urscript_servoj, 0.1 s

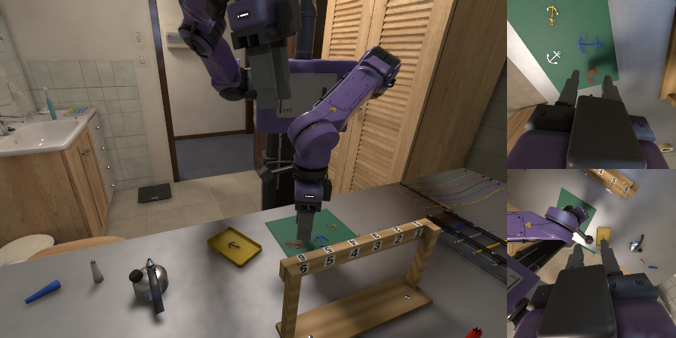R joints 125 19 62 43 1 -127 13, 610 -182 344, -4 20 -98, 82 -56 -15, 34. L joints 109 -22 39 45 -9 -82 148, 557 -98 54, 0 1 -100, 98 -20 -1, 44. Torso joints 763. Camera 997 -242 406, -90 7 -43, 7 100 1
servoj([2.1846, 0.3229, 1.0818, 0.7541, 0.0137, -2.2202, 0.2334]) # right
rq_move(163) # right
servoj([1.9018, -0.3784, 0.6768, 0.7912, -0.1583, -1.4274, 2.5900]) # left
rq_move(136) # left
set_torso([0.763])

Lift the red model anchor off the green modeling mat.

servoj([2.1855, 0.3256, 1.0817, 0.7585, 0.0122, -2.2183, 0.2332]) # right
servoj([1.8765, -0.3799, 0.6744, 0.7906, -0.1892, -1.3987, 2.5898]) # left
